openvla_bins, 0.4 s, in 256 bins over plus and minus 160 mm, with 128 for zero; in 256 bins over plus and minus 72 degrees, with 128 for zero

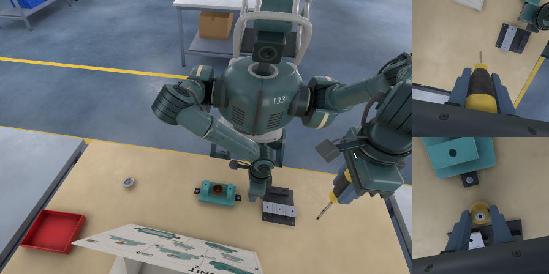R 167 203 833, 0 68 74, 19 -73 66, 28. L 267 103 460, 0 67 74, 13 -74 66, 29. Base. Camera 790, -1 -67 -74

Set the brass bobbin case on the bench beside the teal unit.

128 133 133 128 128 128 1 128 128 128 128 128 128 0 128 128 128
